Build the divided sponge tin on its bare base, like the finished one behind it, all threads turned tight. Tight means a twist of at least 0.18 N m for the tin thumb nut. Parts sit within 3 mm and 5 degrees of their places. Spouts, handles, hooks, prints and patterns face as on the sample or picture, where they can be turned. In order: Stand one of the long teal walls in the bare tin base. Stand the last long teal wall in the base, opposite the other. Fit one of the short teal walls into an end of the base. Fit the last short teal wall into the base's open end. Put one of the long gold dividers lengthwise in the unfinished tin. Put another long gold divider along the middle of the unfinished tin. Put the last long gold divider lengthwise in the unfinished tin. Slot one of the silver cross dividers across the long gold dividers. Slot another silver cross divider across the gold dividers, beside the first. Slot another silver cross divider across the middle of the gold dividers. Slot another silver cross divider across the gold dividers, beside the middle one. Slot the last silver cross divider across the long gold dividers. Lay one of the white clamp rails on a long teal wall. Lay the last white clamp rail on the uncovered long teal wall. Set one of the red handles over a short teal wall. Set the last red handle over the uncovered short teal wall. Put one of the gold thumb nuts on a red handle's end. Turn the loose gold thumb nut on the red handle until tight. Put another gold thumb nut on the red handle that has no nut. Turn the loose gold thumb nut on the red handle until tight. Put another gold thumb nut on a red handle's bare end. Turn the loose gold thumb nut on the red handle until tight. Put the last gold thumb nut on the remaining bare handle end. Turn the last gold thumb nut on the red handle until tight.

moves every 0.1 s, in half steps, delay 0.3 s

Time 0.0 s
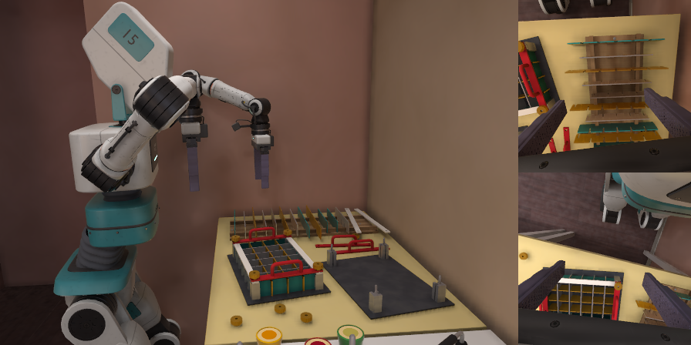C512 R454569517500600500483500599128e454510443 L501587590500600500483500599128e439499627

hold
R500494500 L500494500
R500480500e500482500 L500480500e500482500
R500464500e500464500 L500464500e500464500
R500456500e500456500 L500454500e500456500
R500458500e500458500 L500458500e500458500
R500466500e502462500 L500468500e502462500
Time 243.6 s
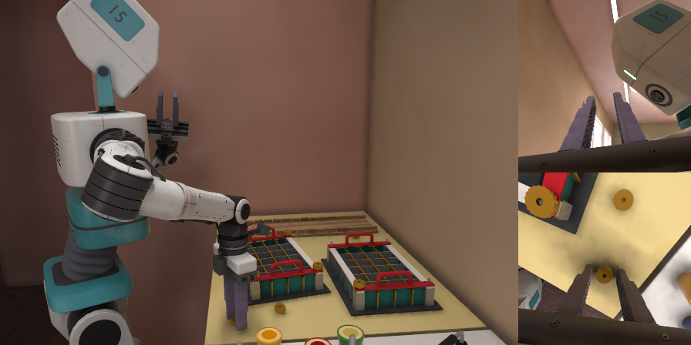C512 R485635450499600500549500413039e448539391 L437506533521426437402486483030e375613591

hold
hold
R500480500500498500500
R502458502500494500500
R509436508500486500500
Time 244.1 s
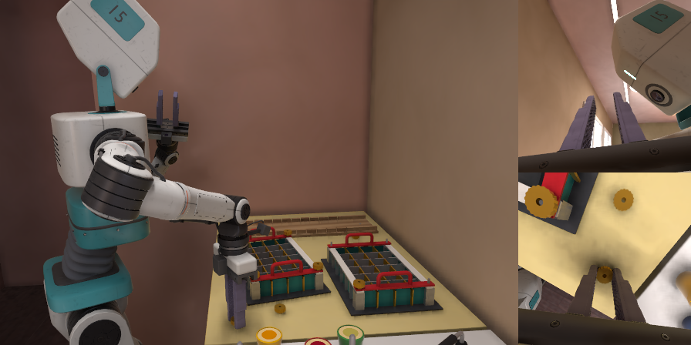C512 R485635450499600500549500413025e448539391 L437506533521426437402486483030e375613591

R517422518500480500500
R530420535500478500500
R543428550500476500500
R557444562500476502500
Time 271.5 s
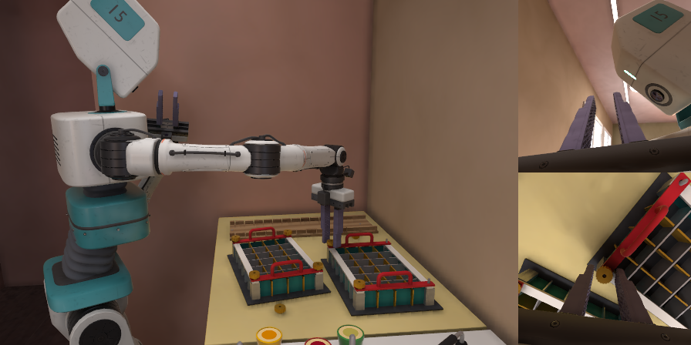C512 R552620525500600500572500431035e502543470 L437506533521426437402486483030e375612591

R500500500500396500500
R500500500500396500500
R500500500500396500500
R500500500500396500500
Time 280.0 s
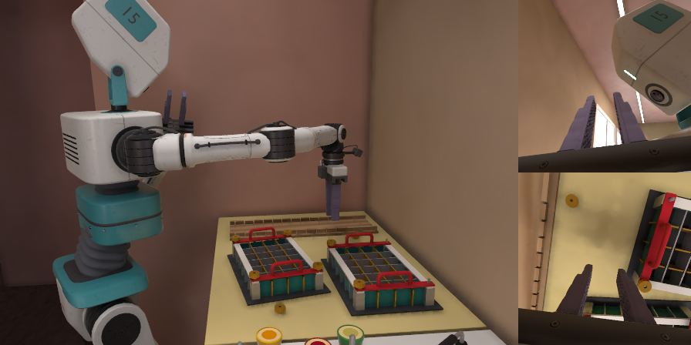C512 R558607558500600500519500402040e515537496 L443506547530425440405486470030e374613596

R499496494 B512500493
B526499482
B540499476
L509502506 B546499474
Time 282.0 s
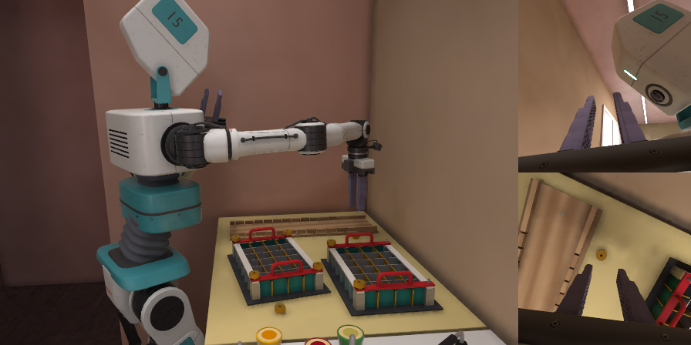C512 R582609573500600500538500408040e535539515 L466506562527425439404486474030e399612614

R501536504500464500500
R500536502500466500500
R500534502500466498500
R500534500500466498500
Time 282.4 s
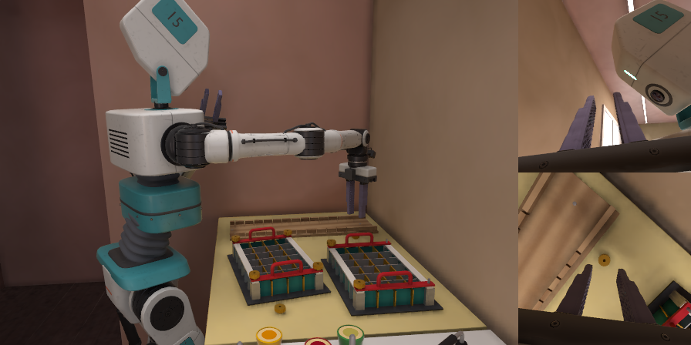C512 R582616574500600500561500421040e534543517 L466506562527425439404486474030e399612614

R500536500502466500500
R500534500502472500500
R500530500500480500500
R500518502500490500500
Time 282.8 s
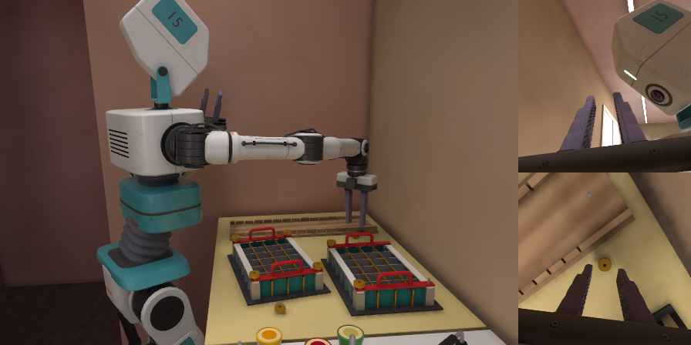C512 R582624574500600500580500440040e533546518 L466506562527426439404486474030e399612614

R500506502
R500500500500500500500
hold
R500500500
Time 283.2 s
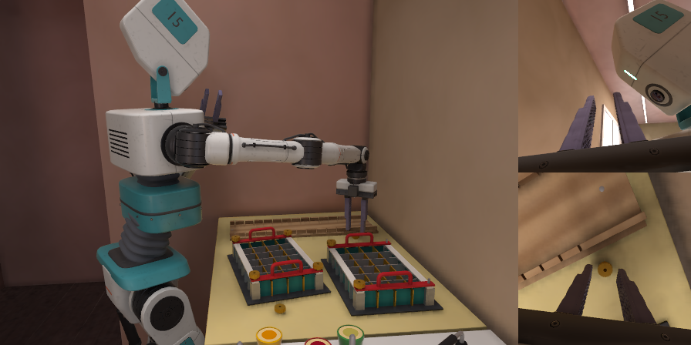C512 R582628575500600500585500448040e533549519 L466506562527426439404486474030e399612614

R502508500
R502518500
R500524500
R500524500
R500520500
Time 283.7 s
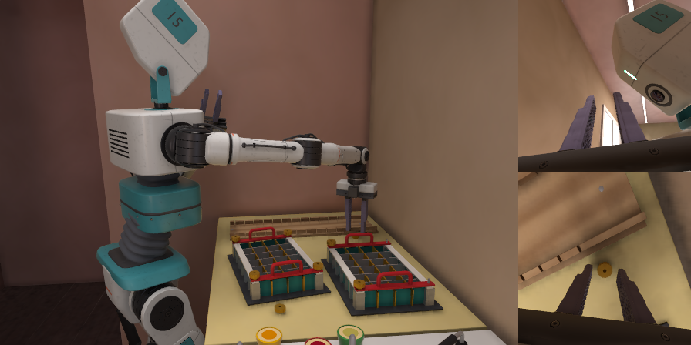C512 R582630575500600500585500448040e532550520 L466506562527426439404486474030e399612614

R500514500
hold
hold
R500500500500500500460
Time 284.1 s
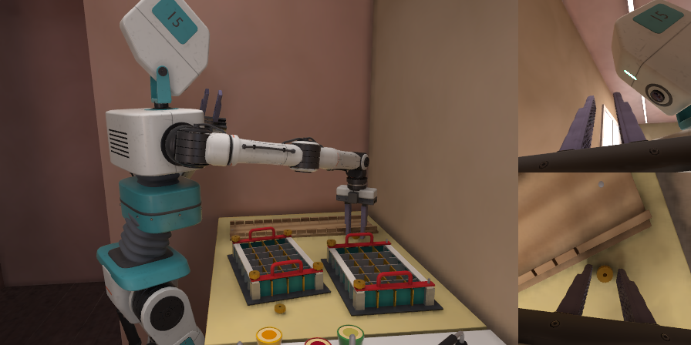C512 R582634574500600500585500448040e532552521 L466506562527425439404486474030e399612614

hold
hold
hold
hold
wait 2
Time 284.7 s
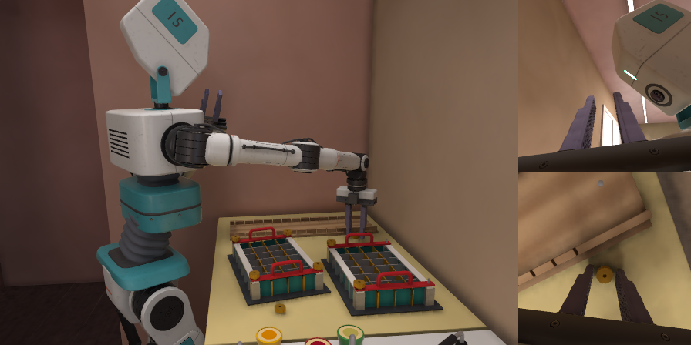C512 R582635574500600500585500448025e531552521 L466506562527425439404486474030e399612614

hold
R500480500500496500500
R500458498500490500500
R504438491500478500500
R506428483500468500500
R509428465500466502500
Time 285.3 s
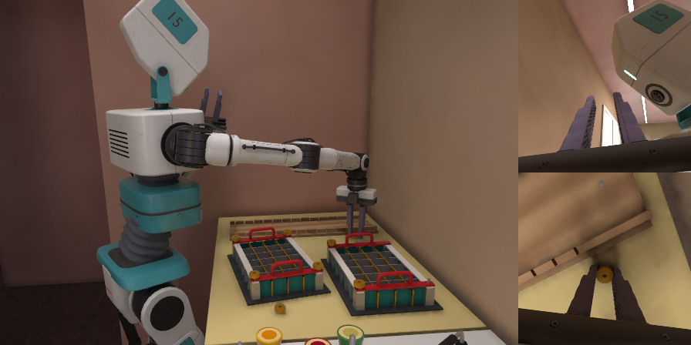C512 R582632575500600500586500450025e532550519 L466506562527425439404486474030e399612614

R512436449498464502500
R515452436500464500500
R519468426500464500500
R521482418500464502500
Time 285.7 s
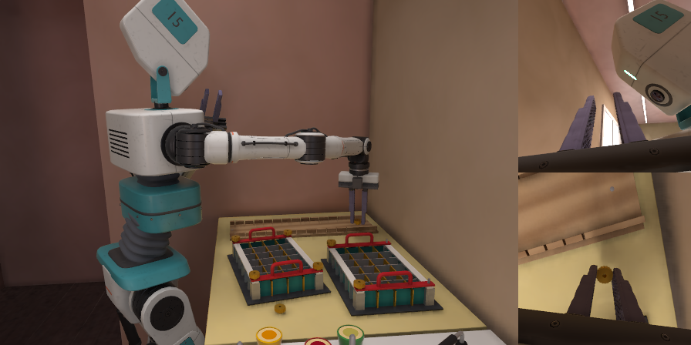C512 R584617569500600500596500471025e536542510 L466506562527425439404486474030e399612614

R521492417500466502500
R521498417500466500500
R523502417500464500500
R522508421498464500500
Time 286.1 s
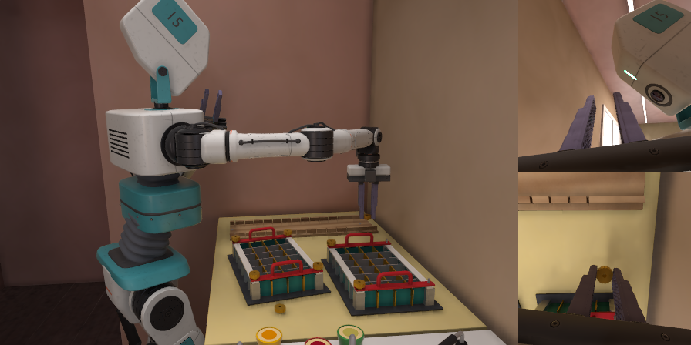C512 R588611552500600500600500498025e537540495 L466506562527426439404486474030e399612614

R519514426498466500500
R513518446500468500500
R509522467500474500500
R503516484498486500500
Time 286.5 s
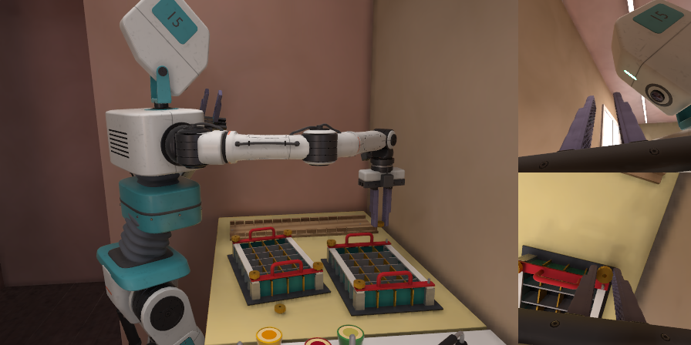C512 R593612535500600500597500525025e537540483 L466506562527426439404486474030e399612614

hold
R500500500500498500500
hold
hold
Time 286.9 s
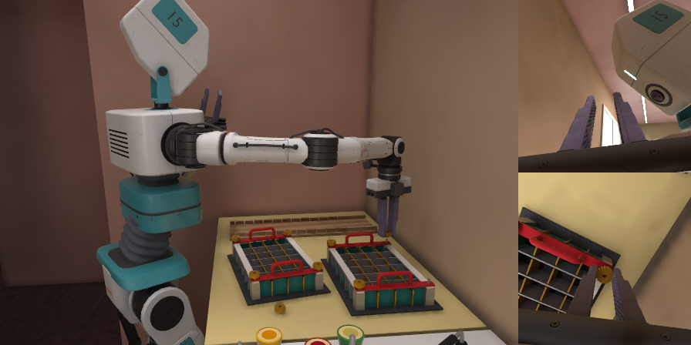C512 R594615528500600500592500539025e536542481 L466506562527426439404486474030e399612614

hold
R502500502
R502502502
R502506502
R500510500
